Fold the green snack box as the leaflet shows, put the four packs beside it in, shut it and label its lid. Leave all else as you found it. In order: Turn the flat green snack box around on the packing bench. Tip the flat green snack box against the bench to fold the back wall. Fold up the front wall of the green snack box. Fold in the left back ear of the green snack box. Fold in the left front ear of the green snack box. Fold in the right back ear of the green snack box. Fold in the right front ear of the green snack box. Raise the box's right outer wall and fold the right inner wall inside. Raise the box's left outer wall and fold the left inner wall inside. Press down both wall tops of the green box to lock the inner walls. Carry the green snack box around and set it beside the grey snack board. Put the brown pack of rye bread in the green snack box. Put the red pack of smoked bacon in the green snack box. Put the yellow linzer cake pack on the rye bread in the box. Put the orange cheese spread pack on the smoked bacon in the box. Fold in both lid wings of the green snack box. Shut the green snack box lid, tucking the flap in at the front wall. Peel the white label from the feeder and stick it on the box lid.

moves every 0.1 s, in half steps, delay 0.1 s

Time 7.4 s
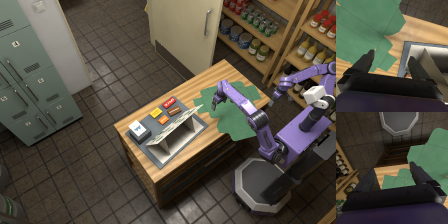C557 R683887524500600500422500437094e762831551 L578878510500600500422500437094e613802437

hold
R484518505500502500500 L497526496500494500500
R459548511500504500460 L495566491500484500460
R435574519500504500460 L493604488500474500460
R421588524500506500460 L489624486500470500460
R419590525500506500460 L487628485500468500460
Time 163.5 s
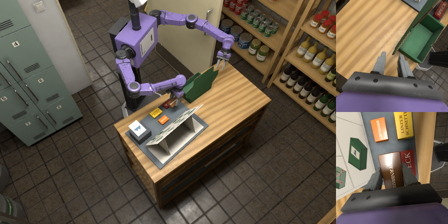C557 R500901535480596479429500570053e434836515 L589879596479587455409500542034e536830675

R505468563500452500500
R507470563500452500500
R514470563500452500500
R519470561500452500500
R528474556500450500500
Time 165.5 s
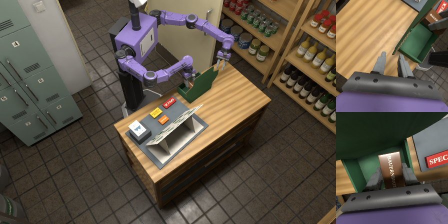C557 R535900573517596477421499439053e462833534 L589879596479587455409500542034e536830675

hold
hold
R498500499501500498500
hold
hold
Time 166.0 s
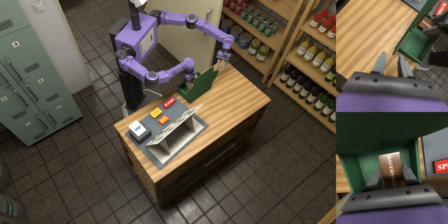C557 R537904574519596478424500435053e463834534 L589879596479587455409500542034e536830675

R495532502
R491562505
R491588505
R496588503
R497576501
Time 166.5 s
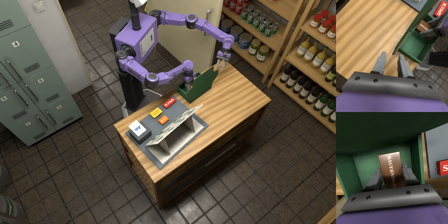C557 R536914575519596478424500435053e463841535 L589879596479587455409500542034e536830675

R499558502
R497534501
R497516501
hold
R500500500500500500519
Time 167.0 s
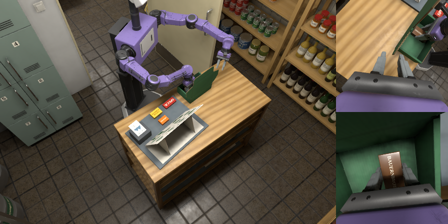C557 R535924575519596478424500435053e463845536 L589879596479587455409500542034e536830675

hold
hold
hold
R500494500
R500466500
R500432500
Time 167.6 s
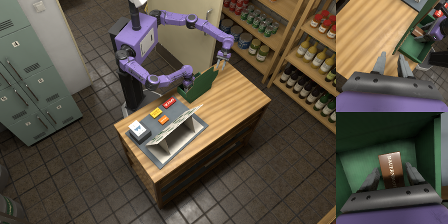C557 R536923575519596478424500435072e463844536 L589879596479587455409500542034e536830675

R498400499500502500500
R495388497500504500500
R483400489500516500500
R469424481500532500500
R459456475499542502500
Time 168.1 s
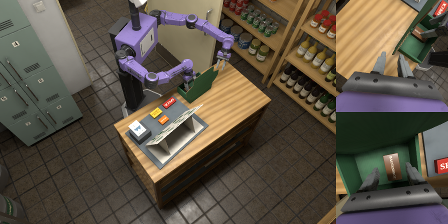C557 R534904574518596477421500439072e461833532 L589879596479587455409500542034e536830675

R456478472499548502500e482494482
R454496471499548502500
R455502469500548500500
R452504467500548500500
R446504465500548500500
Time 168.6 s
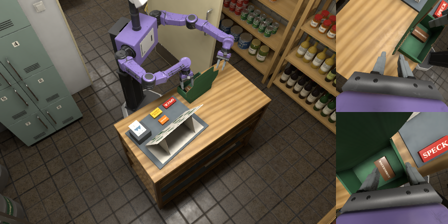C557 R525900568510596472405500469072e457833528 L589879596479587455409500542034e536830675

R447504467500548500500
R451500469499548502500
R454496471499548502500
R454494471499548502500
R452492470500548500500
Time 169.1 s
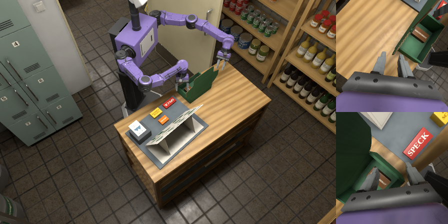C557 R515900562500596471400500500072e452833525 L589879596479587455409500542034e536830675

R450494471500548500500
R450494471500548500500
R450496471500548500500
R452494470502548501500
R454494471501548503500
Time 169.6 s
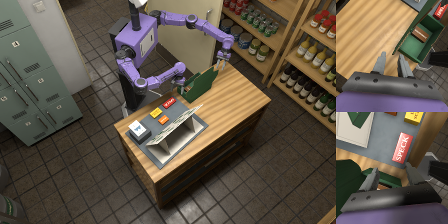C557 R504899555490596473407501538072e443834519 L589879596479587455409500542034e536830675

R456492472499548502500
R456496472499546502500
R456510472500544500500
R460524473500538500500
R471524481
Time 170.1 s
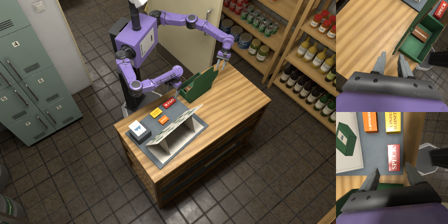C557 R496898550481596478423500564072e436835516 L589879596479587455409500542034e536830675

R485516490500512500500
hold
hold
hold
hold
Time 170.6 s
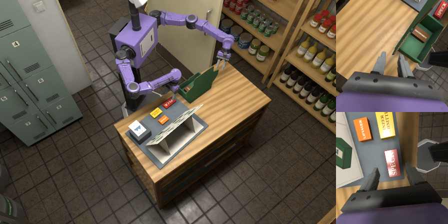C557 R492902547479596480431500572072e433837515 L589879596479587455409500542034e536830675

R499536497
R496570498500502500500
R496588498
R498580499
R500568500500500500500
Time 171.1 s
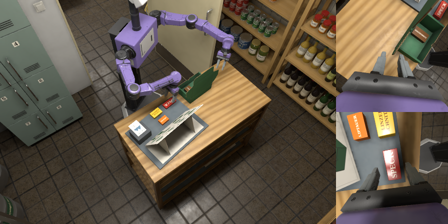C557 R492910547479596480431500573072e433841515 L589879596479587455409500542034e536830675

R500560500
R499540502
hold
R500506500
hold
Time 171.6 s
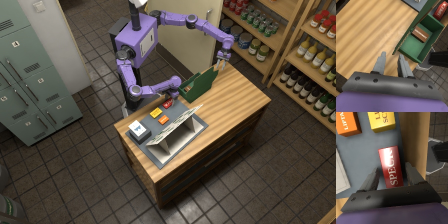C557 R492922547479596480431500573072e434846516 L589879596479587455409500542034e536830675

R500500500500500500497
hold
R500500500500500500497
hold
R500500500500500500497
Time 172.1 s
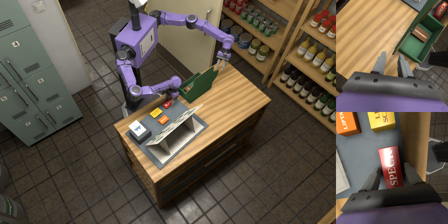C557 R492922547479596480431500573066e434846516 L589879596479587455409500542034e536830675

hold
R500498500500500500497
hold
R500500500500500500497
hold
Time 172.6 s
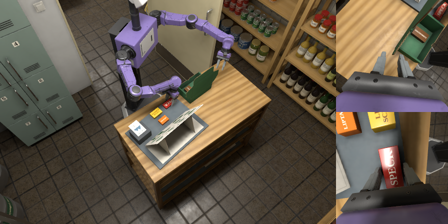C557 R492922547479596480431500573060e434846516 L589879596479587455409500542034e536830675

R497500501500500500497
hold
R500500500500500500497
R500500500
R500500500500500500497
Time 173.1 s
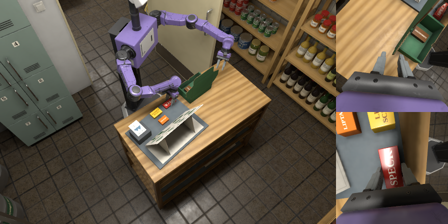C557 R491922547479596480431500573051e434846516 L589879596479587455409500542034e536830675

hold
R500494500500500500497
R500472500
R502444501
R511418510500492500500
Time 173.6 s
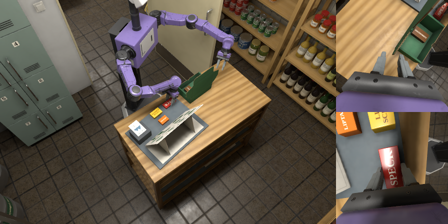C557 R491921547479596480431500573049e434846516 L589879596479587455409500542034e536830675

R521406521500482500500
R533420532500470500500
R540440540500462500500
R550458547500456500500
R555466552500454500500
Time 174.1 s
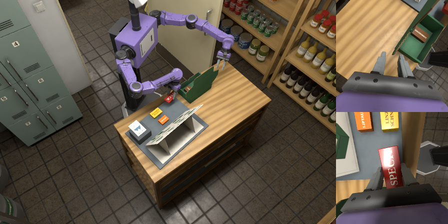C557 R496904551482596477422500562049e438838517 L589879596479587455409500542034e536830675

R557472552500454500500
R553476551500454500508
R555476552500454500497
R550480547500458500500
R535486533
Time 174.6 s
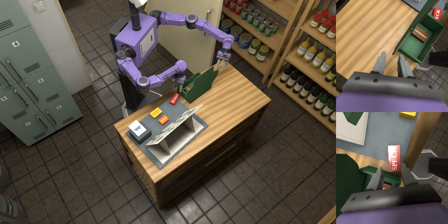C557 R509898563491596472405499530043e452832525 L589879596479587455409500542034e536830675

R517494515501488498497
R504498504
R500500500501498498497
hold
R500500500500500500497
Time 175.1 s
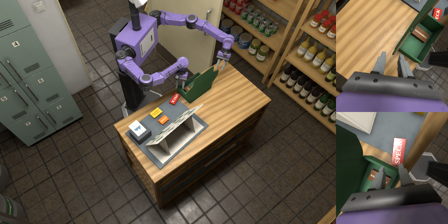C557 R512897566494596472402500521037e454831526 L589879596479587455409500542034e536830675

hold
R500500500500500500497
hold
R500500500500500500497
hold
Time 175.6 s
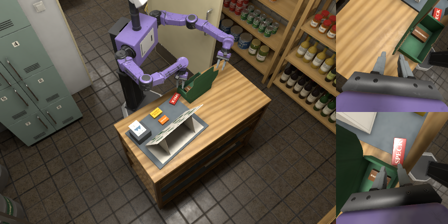C557 R512897566494596472402500521031e454831526 L589879596479587455409500542034e536830675

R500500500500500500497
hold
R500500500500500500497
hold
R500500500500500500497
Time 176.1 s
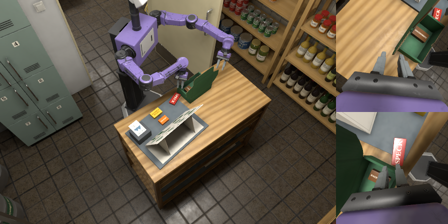C557 R512897566494596472402500521022e454831526 L589879596479587455409500542034e536830675

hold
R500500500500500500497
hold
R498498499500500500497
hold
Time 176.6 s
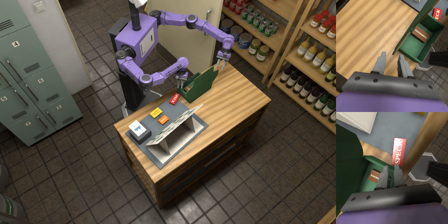C557 R512897566494596472402500521016e454831526 L589879596479587455409500542034e536830675

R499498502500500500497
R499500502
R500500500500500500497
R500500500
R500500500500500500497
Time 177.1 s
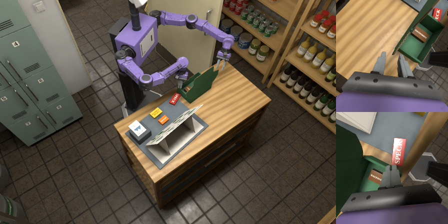C557 R512897566494596472402500521005e454831526 L589879596479587455409500542034e536830675

R493502492500508500500
R481506480500518500540
R469504467500528500540
R460500460500534500540
R458510464500534500538
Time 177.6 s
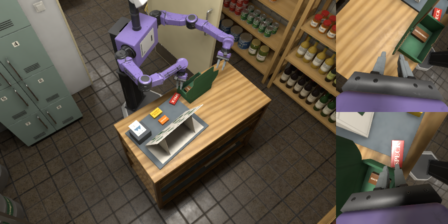C557 R509897563491596473405500531043e450832523 L589879596479587455409500542034e536830675

R460530472500530500500
R473534482499522502500
R487524491
hold
hold
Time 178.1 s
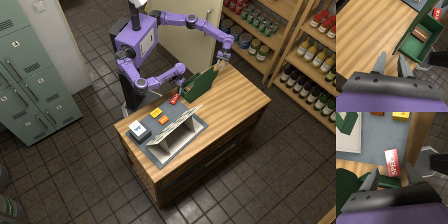C557 R503902558486596474412500547072e446835520 L589879596479587455409500542034e536830675

hold
R497536496
R496572494500502500500
R496588494
R498580495
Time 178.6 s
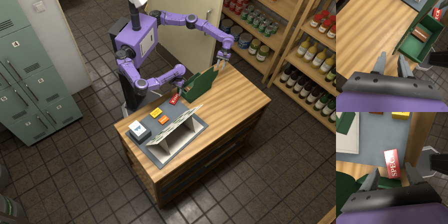C557 R503909557485596474412499548072e446840521 L589879596479587455409500542034e536830675

R499568497
R500560500
R500540500
hold
R500506500
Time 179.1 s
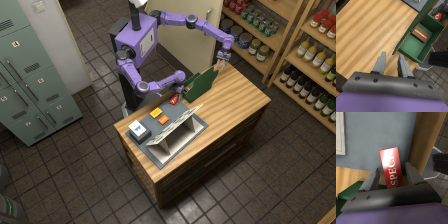C557 R503921557485596474412499548072e446845522 L589879596479587455409500542034e536830675

hold
R499500502500500500497
hold
R500500500500500500497
hold
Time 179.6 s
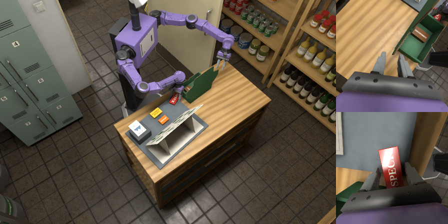C557 R503922557485596475412500548069e446846522 L589879596479587455409500542034e536830675

R500500500500500500497
hold
R498500499500500500497
hold
R500500500498500499497
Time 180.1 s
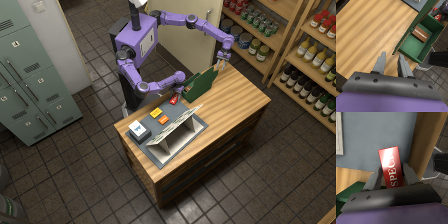C557 R503922557485596475412499548060e446846522 L589879596479587455409500542034e536830675

hold
R500498500500500500497
hold
R500500500500500500497
R500500500
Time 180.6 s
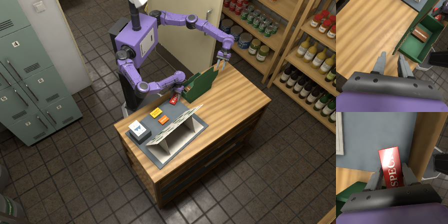C557 R503922557486596474412500548054e446846522 L589879596479587455409500542034e536830675

R500500500500500500497
hold
R500496500
R500474500
R498446499
R487420491501494498500
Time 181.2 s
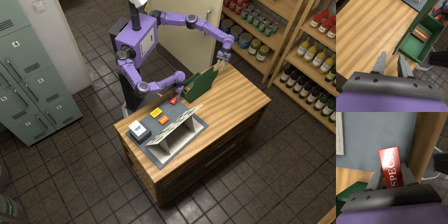C557 R503920557486596474412500548049e446844521 L589879596479587455409500542034e536830675

R475408483500486500500
R474420480500474500500
R484442488500464500500
R515456514500456500500
R548460539499454502500
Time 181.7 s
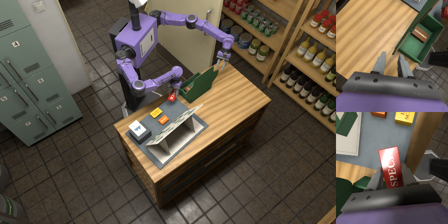C557 R499905554490596473407500537049e440836518 L589879596479587455409500542034e536830675

R571458560499454502500
R577462565499454502500
R577466565500454500500
R574470563501454498500
R576474568501454498500
